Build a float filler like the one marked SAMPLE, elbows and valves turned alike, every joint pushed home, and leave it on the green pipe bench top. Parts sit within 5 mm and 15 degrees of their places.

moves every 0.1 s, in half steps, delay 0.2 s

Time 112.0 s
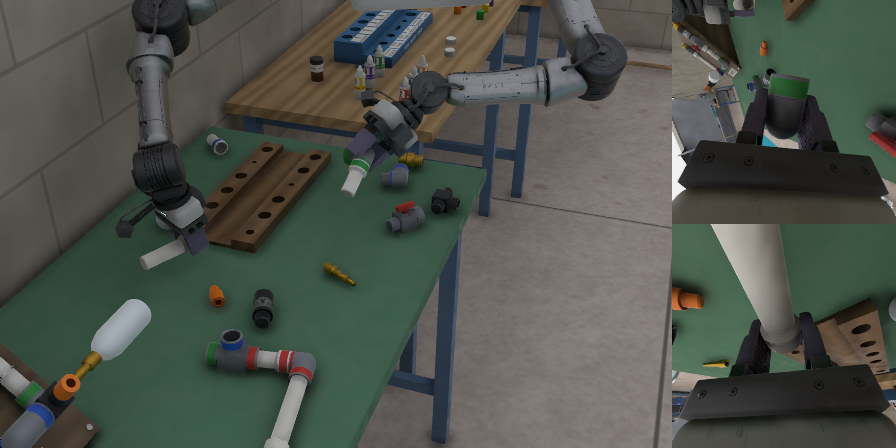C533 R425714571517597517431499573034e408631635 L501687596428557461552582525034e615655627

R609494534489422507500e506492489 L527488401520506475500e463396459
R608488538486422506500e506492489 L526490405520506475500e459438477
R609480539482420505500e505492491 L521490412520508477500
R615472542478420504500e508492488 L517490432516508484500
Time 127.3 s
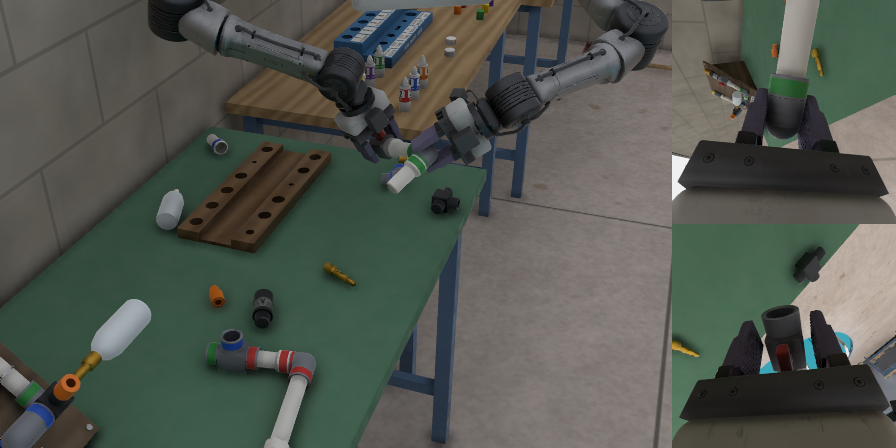C533 R512684605542589518571456555054e419618620 L527672572416554496554584497034e629639624

R473444487
R469442484499502502506
R462442467496506505500e480464517
R451446443495514509500e481458515
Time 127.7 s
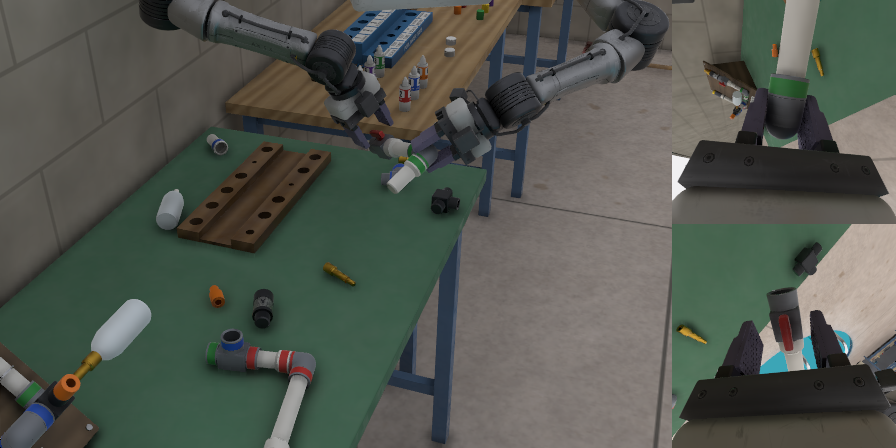C533 R507674602542589518571456555054e415613623 L526672572416554496554584497034e629639624

R437456415489522513500
R425470397488528517500
R420492389486530519500
R418518386486532519500
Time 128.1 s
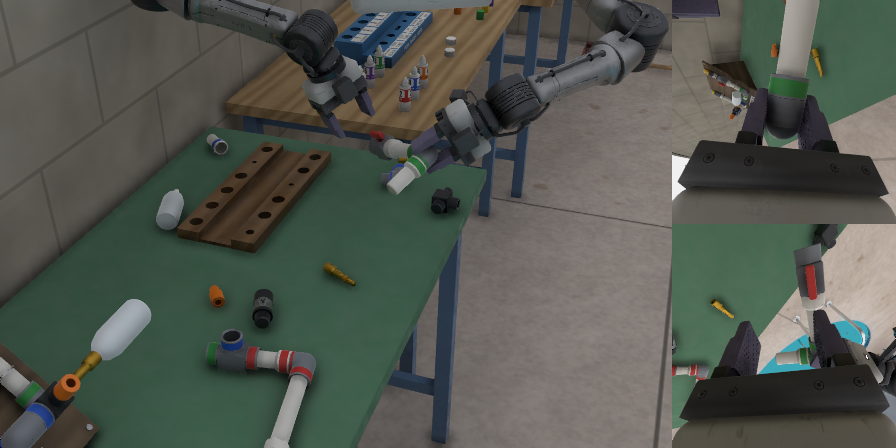C533 R496664589537593508580464548060e411606626 L526673572416554496554584497034e630639624

R421544391486532519500e510502488
R424564396486530519500
R430582403486526519500
R436594411486524517500
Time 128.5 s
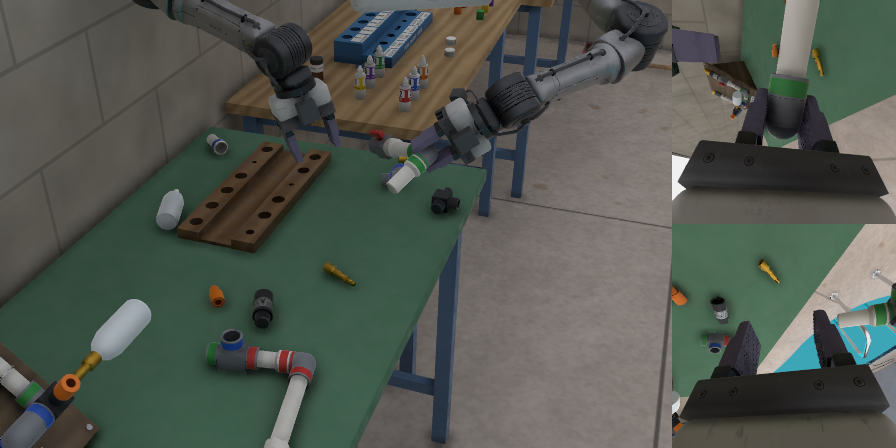C533 R480668567525597493592479532060e411605626 L526672572416554496554584497034e630639624

R440602416487524515500
R442608423489522513500
R449614429489520513500e553554464
R455610438490518512500e556554467
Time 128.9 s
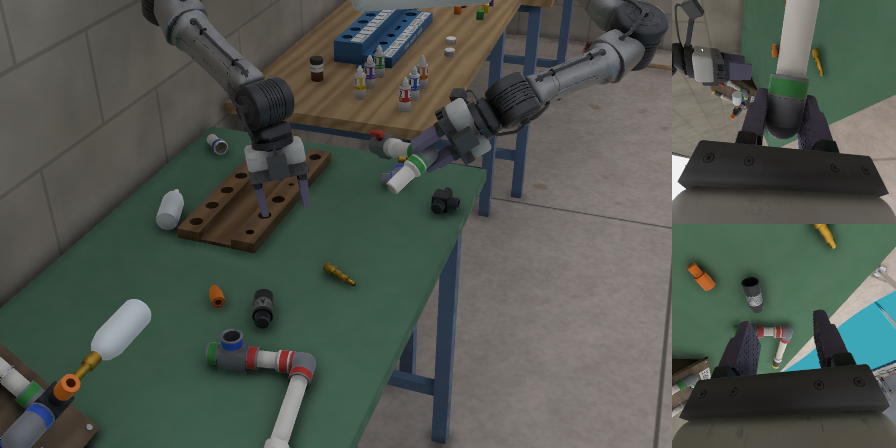C533 R467687548512597481598491516060e417612621 L526672572416554496554584497034e629639624

R465588451493514510500
R477564468494510506500
R490534484
hold
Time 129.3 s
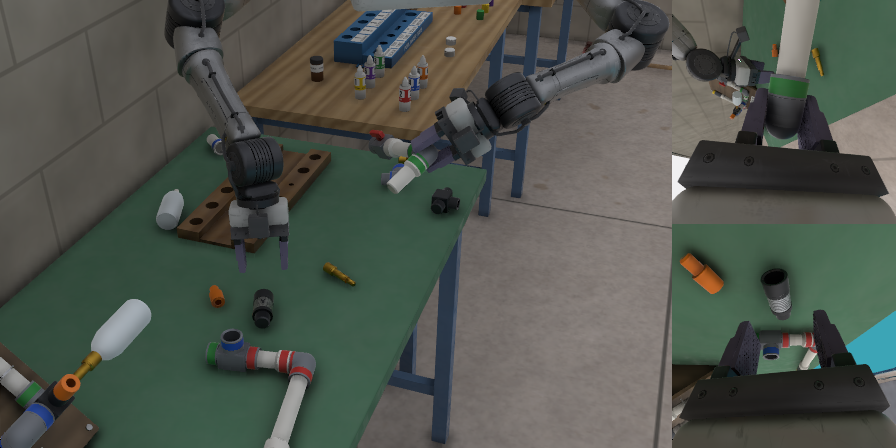C533 R458706537502597476600499505060e428623615 L527672572416554496554584497034e629638624

R500502500499500502500
R500502500
R501504498
R501518498
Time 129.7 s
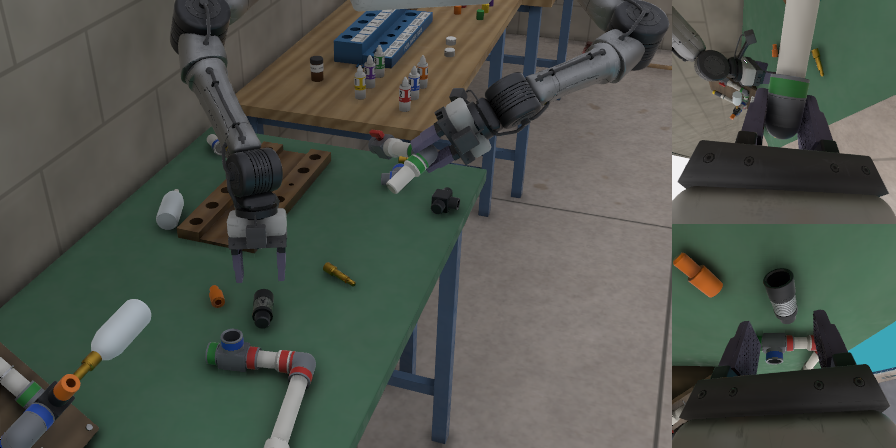C533 R457709535501597474600500504060e430625614 L526672572416554496554584497034e629638624

R499534496
R502548494
R502550492
R502546494
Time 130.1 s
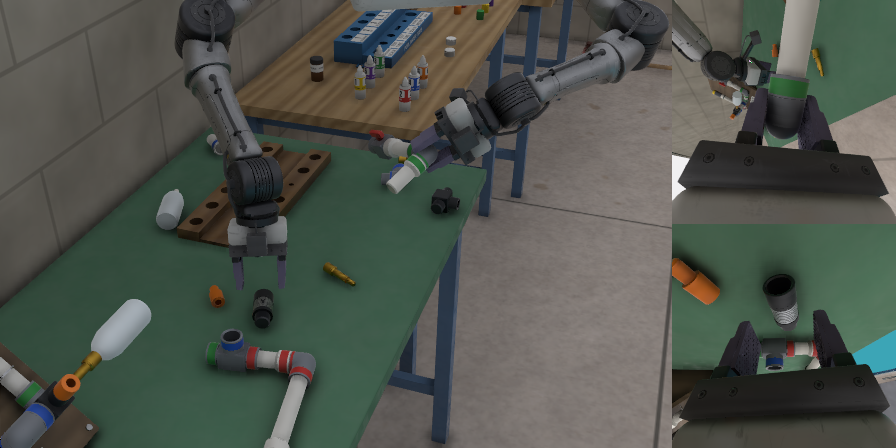C533 R457714535501597474600500504060e432628614 L526672572416554496554584497034e629638624

R499538496
R497530495
R499522496500500500460
R501514498499500502460
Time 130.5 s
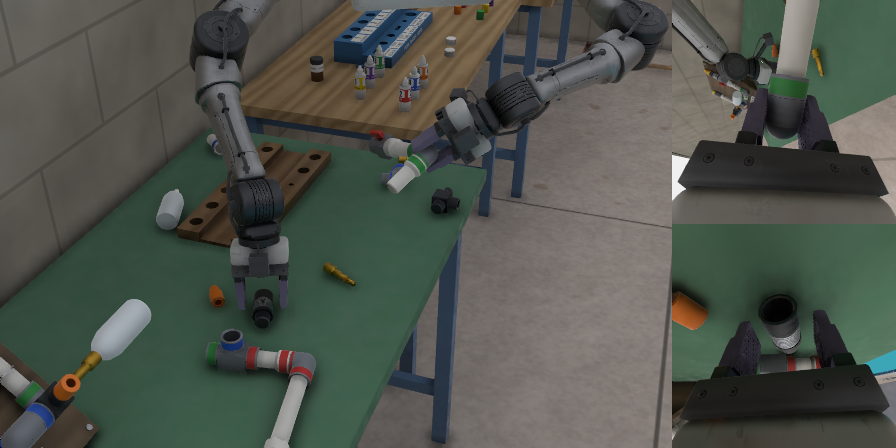C533 R457723534501597474600500504060e438635613 L526672572416554496554584497034e629638624

R500508500499500502460
R500502500500500500500
R501500498500500500460
R501498498500500500460
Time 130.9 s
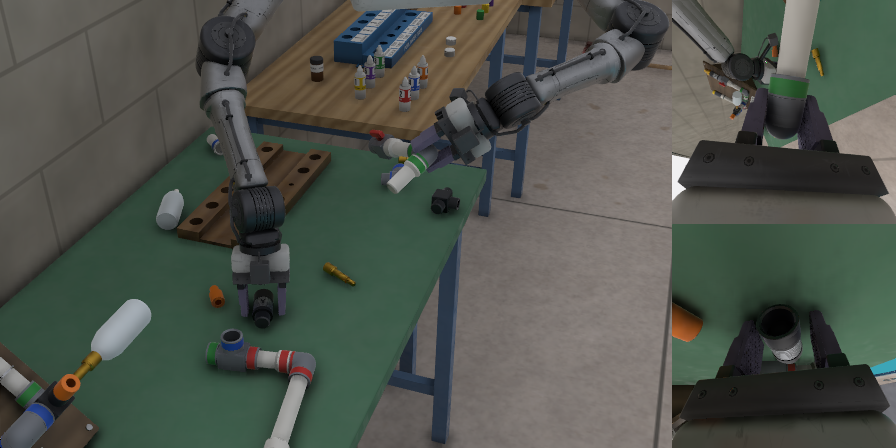C533 R457726533500597474600501504048e440638613 L526672572416554496554584497034e629638624

R500500500500500500465
hold
hold
hold
R500488500 L497500495
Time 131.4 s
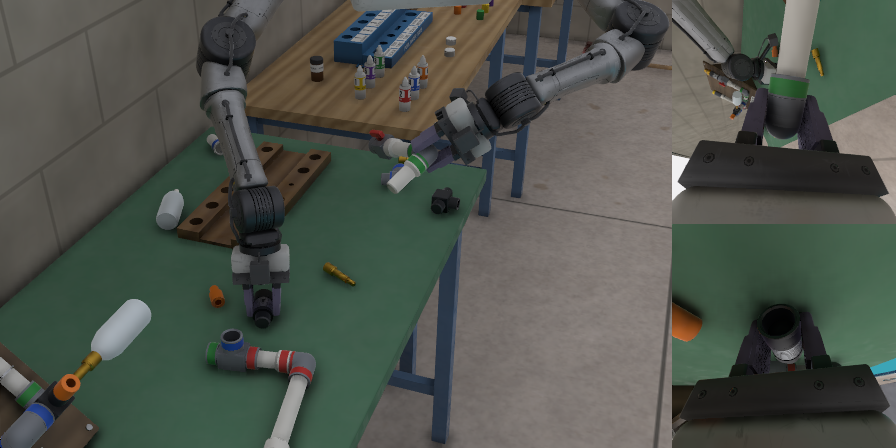C533 R457726533500597474600501504034e440638613 L526672572416554496554584497034e629638624

R500474500 L495502490501498498500
R498456499e475464499 L490504480499496496500
R500446506e466454502 L484506472498494493500
R506448529496496501500 L478510464497494489500
R510462562491492503500 L475512459496492486500
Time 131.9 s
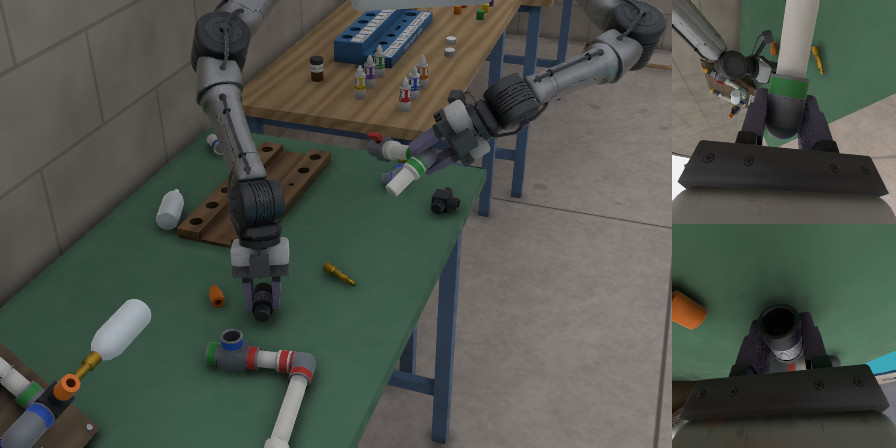C533 R457721534500597474600501504034e438634613 L526673570417555495556583497034e628638623

R518482598486490506500 L473512454496490486500
R525494621481486507500 L473514452496490486500
R534500632477484505500 L473514452496490486500
R537500635475482507500 L475512454496490486500e443478482
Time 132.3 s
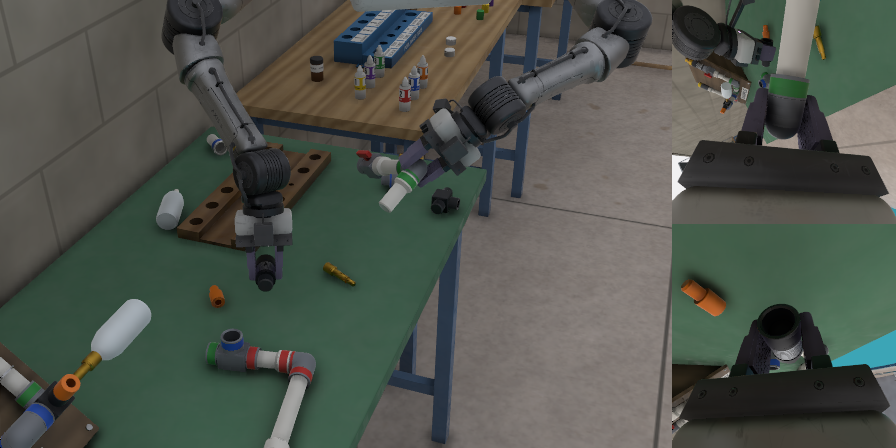C533 R459713545499595468600504508034e424624618 L521675561423562489563578498034e619635618

R544500633472480510500 L477510459497492489500e446480485
R552498627469476511500 L483506467497494491500
R567496615462472513500 L488506477498494493500
R576492599458468514500 L492504485499496496500
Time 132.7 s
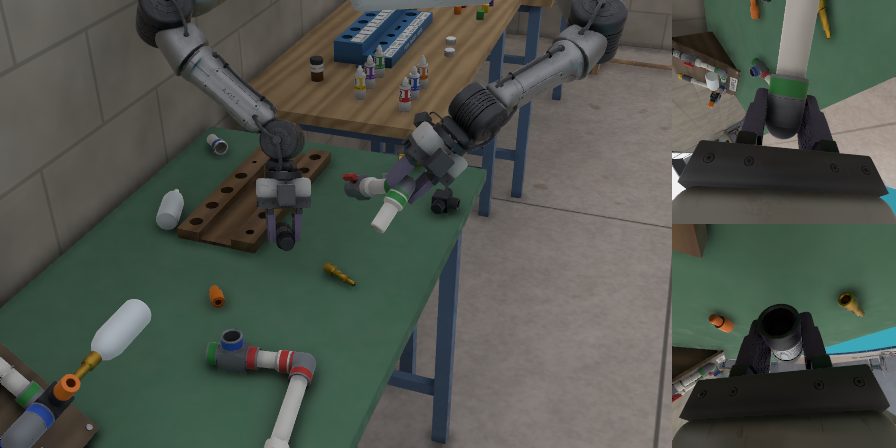C533 R466713572498587452597512519034e411625630 L515678552430569482570571501034e607631615

R579486562460472513500 L497502491
R572480525468478509500
R550480493482488505500
R528484484493494502500
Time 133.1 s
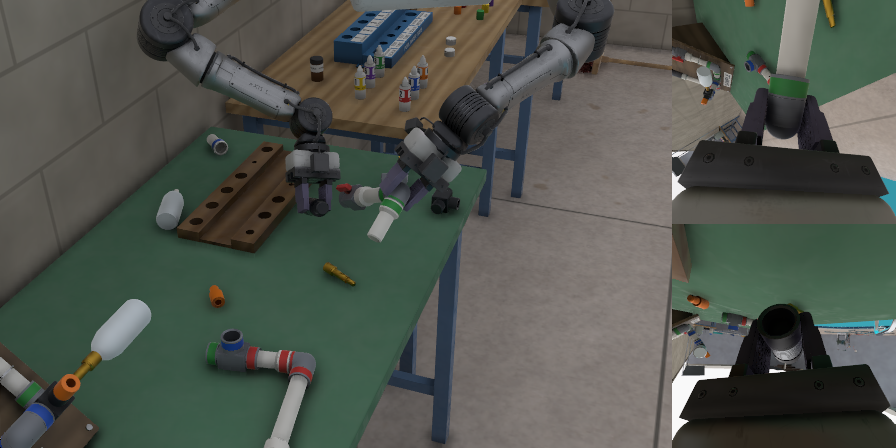C533 R481711593503571430590528532034e410635634 L513679548433572480573569502034e601630614

R509490486
hold
R501500498
hold
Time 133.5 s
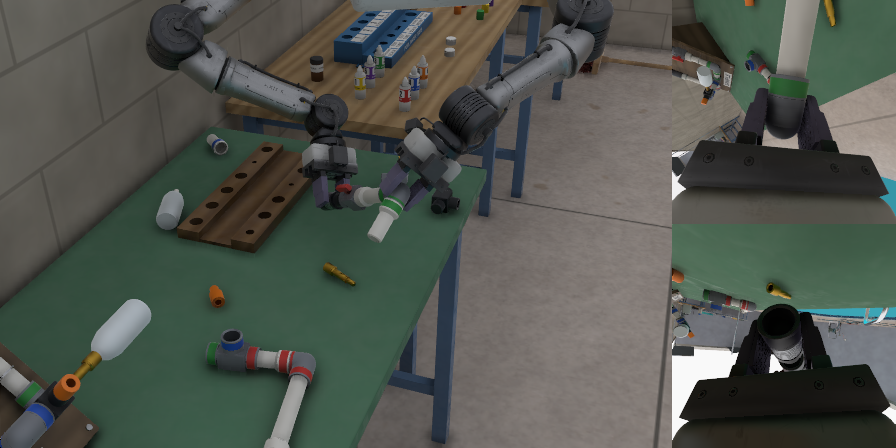C533 R488707591506565425588533535034e414637631 L513679548433571480573569502034e601630614

hold
hold
R501496496
R505492491499498502500
R509490486
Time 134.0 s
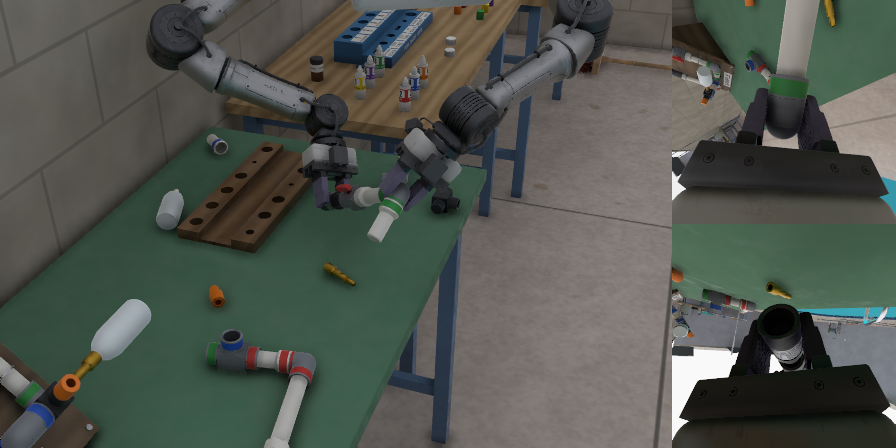C533 R488708591506565425588533535034e414637631 L513679548433571480573569502034e601630614

R511488485
R512488483
R510488482
R510490482 L496502505
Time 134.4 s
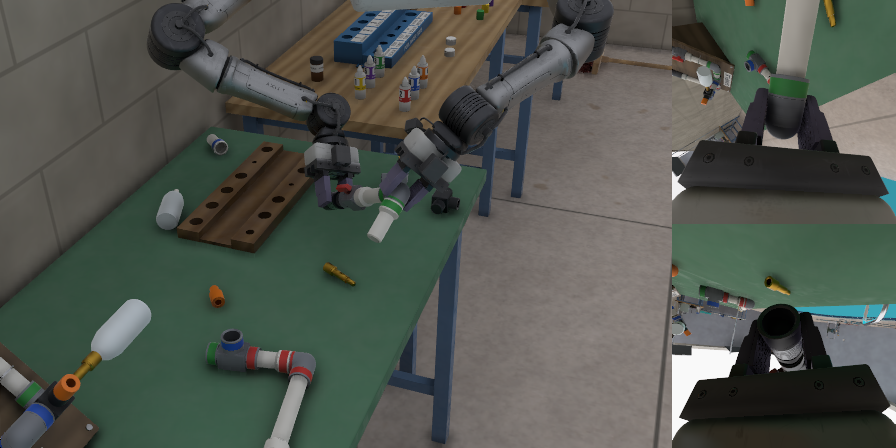C533 R489706588506565425587533536034e415636629 L513679548433571480573569502034e601630614

R509490486 L494506511
R508492488 L492508512
R511488485 L488510517
R513484479 L483514520
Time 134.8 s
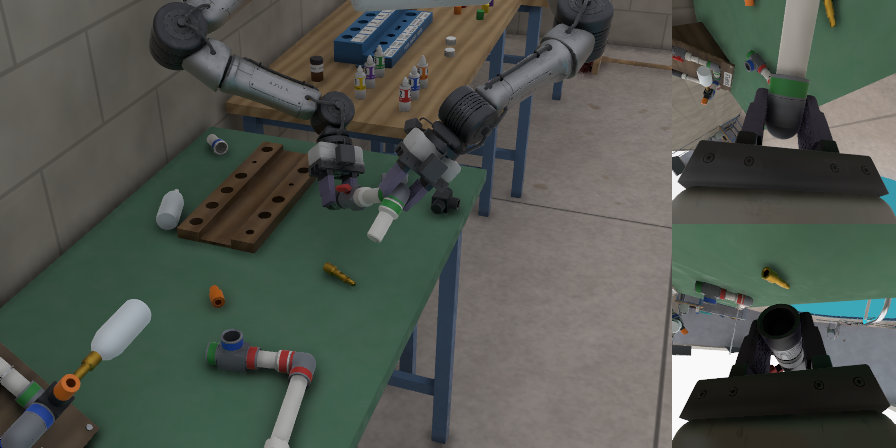C533 R491704586506566425587533536034e417635627 L513679549433571479573569502034e602630614

R514480475e511488485 L480516525502502501500
hold
R515480478 L478518524
R515480478493498496500
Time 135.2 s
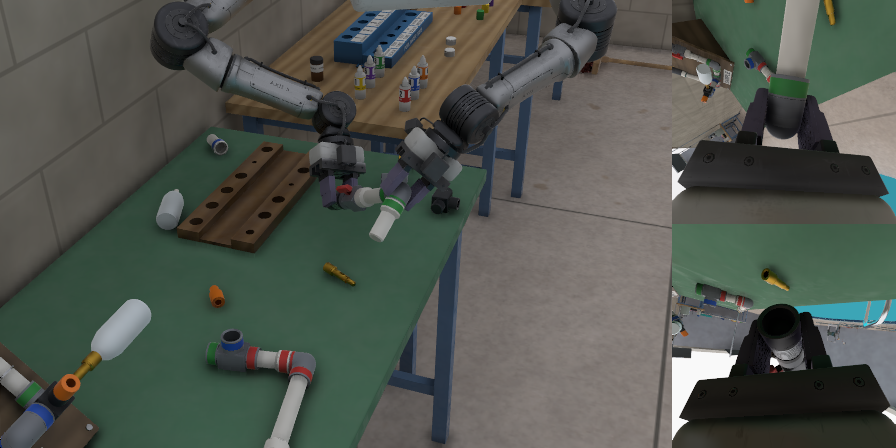C533 R491704585505567426587533536034e417634627 L514679549433571478573569502034e603630614

hold
hold
R509484484 L481514515
R504490493 L484510510
R500496500 L491506501
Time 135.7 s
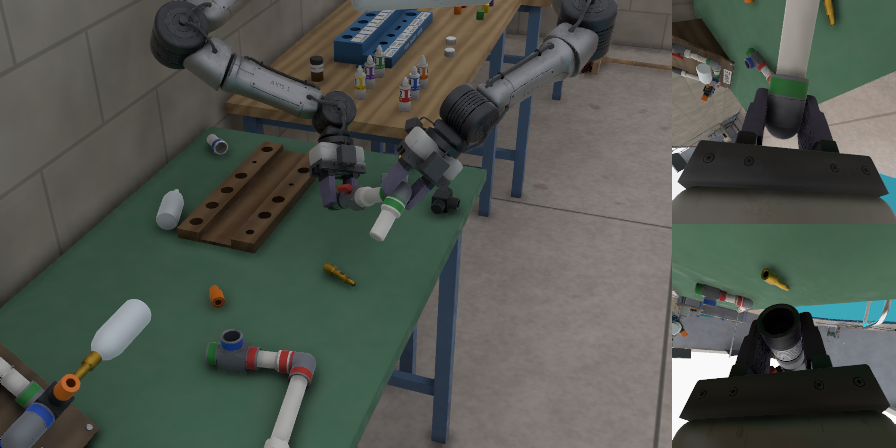C533 R491704585505567426587533536034e418634626 L514679549433571478573569502034e603630614

R498500506 L497500495
L502498494
R499502504
R499502504
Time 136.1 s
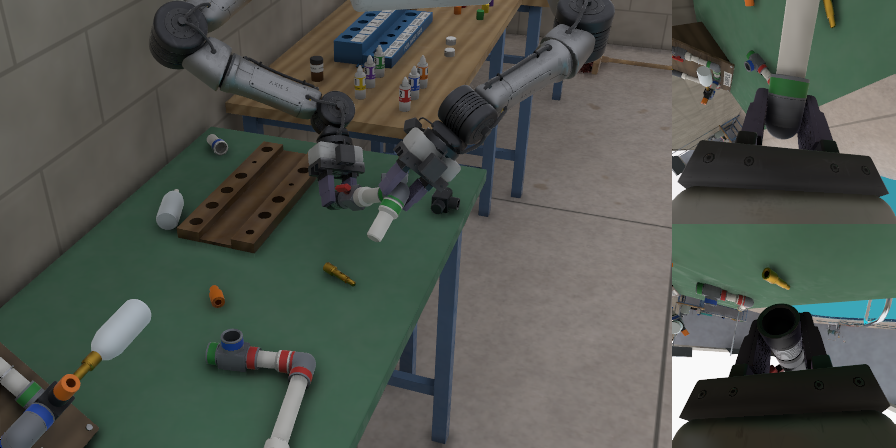C533 R491704585505566425588533535034e417634627 L513679549433571479573569502034e602631614

hold
R498502506498500499519
hold
R499502504500498500500
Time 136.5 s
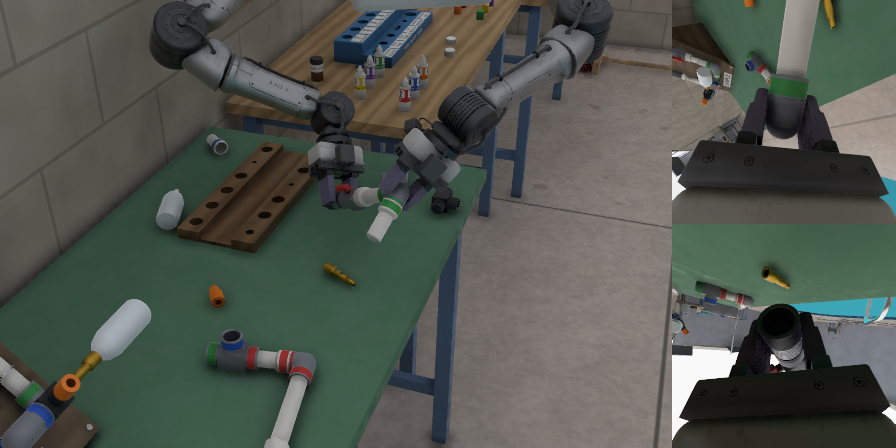C533 R491704586506565425588533535034e417635627 L513680549433572480573569502034e602631614

hold
hold
hold
R499498502
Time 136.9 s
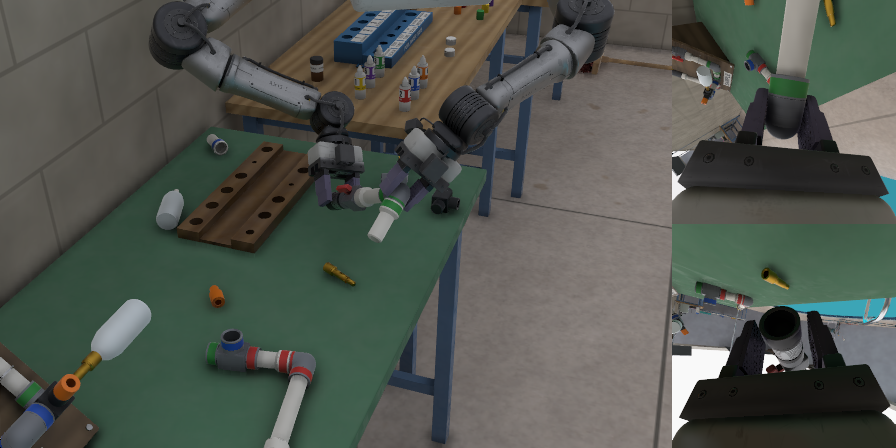C533 R491704586506565425587533536052e417635627 L514679548433571479573569502034e602631614

R500492508
R499486516
R497476530500502500500
R499470542501506498500
